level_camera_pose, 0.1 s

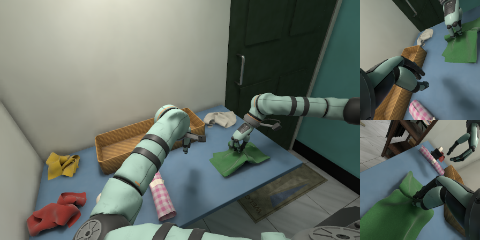R 192 539 558, 0 100 0, -94 0 -35, 0, tips 13 29 105, 19 40 105, 4 41 105. L -14 449 490, 0 100 -1, -17 -1 -98, 16, tips 13 -25 104, 18 -54 105, 3 -54 105. Base. Camera 1370, -5 56 83, 100 8 0
R548635389500600500406500465000t500500500i500500500m500500500 L497612373500600499483499402016t500500500i500500500m500500500 B500500500

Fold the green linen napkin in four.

R548631389500600500406500465000t502525490i497487494m500493496
